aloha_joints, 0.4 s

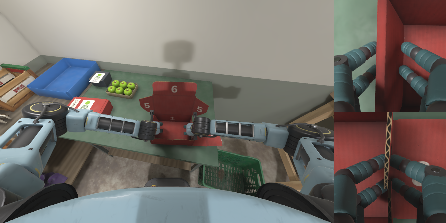R joints 54 47 -93 117 -146 72 -7, 412 -143 20, 34 0 -94, -4 -100 -1, 0, tips 19 -8 128, 19 5 127, -19 6 127, -19 -6 126. L joints 71 32 -110 117 -151 76 9, 426 77 50, 51 0 -86, -3 -100 -2, 26, tips 19 21 131, 19 -21 132, -19 -21 131, -19 20 130. Torso joints 770. Base. Head 0 55. Camera 123 0 640, 57 0 -82, 0 -100 0
[1.233, 0.567, -1.919, 2.034, -2.640, 1.319, 0.155, 0.24, 0.019, 0.021, 0.131, 0.019, -0.021, 0.132, -0.019, -0.021, 0.131, -0.019, 0.020, 0.130, 0.948, 0.820, -1.623, 2.036, -2.551, 1.255, -0.119, 0.00, 0.019, -0.008, 0.128, 0.019, 0.005, 0.127, -0.019, 0.006, 0.127, -0.019, -0.006, 0.126, 0.770, 0.000, 0.000, 0.000, -0.002, 0.958]

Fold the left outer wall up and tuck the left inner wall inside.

[1.215, 0.555, -1.952, 2.021, -2.742, 1.332, 0.188, 0.23, 0.019, 0.021, 0.131, 0.019, -0.021, 0.131, -0.019, -0.021, 0.131, -0.019, 0.019, 0.130, 0.933, 0.814, -1.637, 2.020, -2.589, 1.239, -0.107, 0.00, 0.019, 0.007, 0.119, 0.019, -0.019, 0.109, -0.019, -0.019, 0.110, -0.019, 0.019, 0.110, 0.769, 0.000, 0.000, 0.000, -0.003, 0.958]
